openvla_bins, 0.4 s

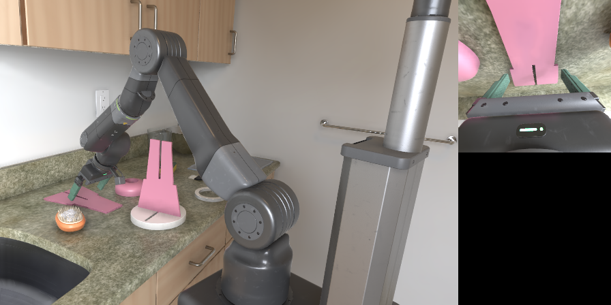R -474 128 1136, -56 70 43, -44 19 -88, 110. Base. Camera 479, 8 -97 -25

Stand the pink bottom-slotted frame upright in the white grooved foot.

126 143 133 128 130 128 255 128 128 128
